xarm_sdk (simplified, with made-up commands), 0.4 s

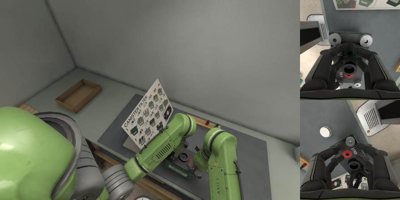R 363 -76 987, 0 0 -100, -85 52 0, 33, tips 19 -24 147, 18 24 147, -18 24 147, -18 -24 147. L 393 48 956, 0 0 -100, 100 -3 0, 0, tips 19 2 145, 18 -7 145, -18 -3 145, -18 6 145. Base. Camera 100 36 1636, 60 31 -74, 46 -89 0
right.set_servo_cartesian([362.6, -76.3, 987.0, -179.8, 0.2, -121.4])
right.set_gripper_position(219)
right.move_thumb(18.5, -24.2, 146.5)
right.move_index(18.4, 24.3, 146.7)
right.move_middle(-18.4, 24.0, 146.6)
right.move_ring(-18.4, -24.2, 146.6)
left.set_servo_cartesian([392.6, 48.4, 955.6, 179.9, -0.2, 88.4])
left.set_gripper_position(0)
left.move_thumb(18.6, 2.3, 144.7)
left.move_index(18.4, -6.7, 144.8)
left.move_middle(-18.4, -3.0, 144.8)
left.move_ring(-18.4, 6.1, 144.7)
base.move(0.0, 0.0, 0.0)

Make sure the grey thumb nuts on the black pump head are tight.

right.set_servo_cartesian([363.2, -76.4, 966.9, -180.1, -0.1, -126.8])
right.set_gripper_position(220)
right.move_thumb(18.4, -24.8, 146.5)
right.move_middle(-18.4, 23.7, 146.5)
right.move_ring(-18.4, -23.9, 146.7)
left.set_servo_cartesian([390.4, 50.0, 945.9, 180.3, -0.1, 88.4])
left.move_thumb(17.9, -23.4, 127.2)
left.move_index(18.4, 30.9, 118.2)
left.move_middle(-18.4, 34.2, 117.2)
left.move_ring(-18.4, -31.2, 118.2)
base.move(0.0, -0.1, 0.0)
